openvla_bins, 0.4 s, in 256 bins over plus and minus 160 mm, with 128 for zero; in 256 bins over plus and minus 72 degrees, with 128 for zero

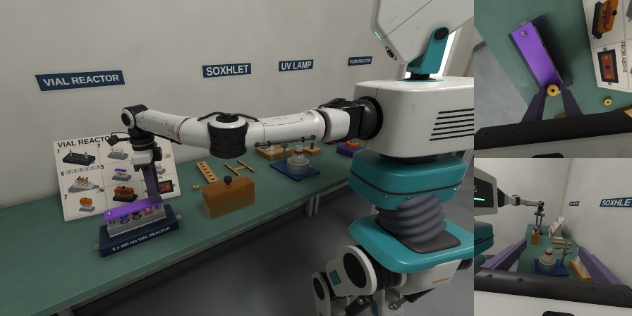R 530 -213 1026, -95 22 -21, -28 -40 87, 128. L -269 119 716, 5 91 41, -20 -39 90, 35. Base. Camera 1331, -5 -91 -41

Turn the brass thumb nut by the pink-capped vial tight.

128 128 128 128 128 128 255 128 128 128 123 53 95 71 128 128 128
